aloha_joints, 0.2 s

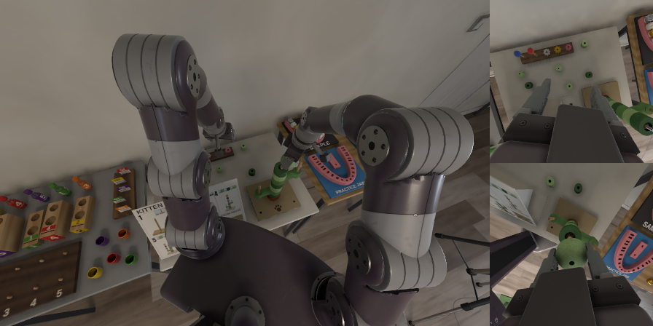R joints -29 30 0 104 10 41 -61, 426 43 376, 3 15 -99, 99 -15 0, 54. L joints 20 20 -10 141 -7 3 8, 413 318 382, 40 15 -90, 35 -94 0, 78. Torso joints 803. Base. Head 25 57. Camera 6 31 946, 50 23 -84, 42 -91 0
[0.345, 0.354, -0.177, 2.464, -0.127, 0.053, 0.139, 0.83, -0.502, 0.531, 0.006, 1.808, 0.182, 0.707, -1.056, 0.58, 0.803, 0.000, 0.000, 0.000, 0.430, 0.990]

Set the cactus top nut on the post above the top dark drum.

[0.343, 0.354, -0.176, 2.464, -0.126, 0.053, 0.139, 0.83, -0.524, 0.553, 0.003, 1.777, 0.185, 0.713, -1.045, 0.47, 0.803, 0.000, 0.000, -0.001, 0.429, 0.990]
